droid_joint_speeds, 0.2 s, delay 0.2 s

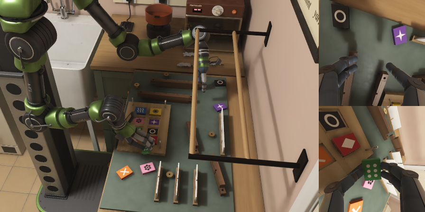R joints 9 -17 135 11 -111 12, 441 -254 76, 72 -7 -69, 64 -33 69, 35, tips 0 -26 144, 12 26 146, -12 26 146. L joints 2 28 83 45 -97 107, 655 147 82, 9 -9 -99, 14 -98 10, 64, tips 0 41 145, 12 -40 146, -12 -40 146. Torso joints 660. Base. Camera 575 -1070 1091, -7 72 -69, 99 11 1

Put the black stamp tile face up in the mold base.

[-0.24, 0.07, 0.02, 0.59, 0.02, 1.54, 0.84, 0.000, 0.000, 0.000, 0.000, 0.000, 0.000, 0.000, 0.000, 0.000, 0.16, 0.59, -1.15, -0.15, 0.23, -0.41, 0.49, 0.000, 0.000, 0.000, 0.000, 0.000, 0.000, 0.000, 0.000, 0.000, 0.000, 0.000, 0.000, 0.00]
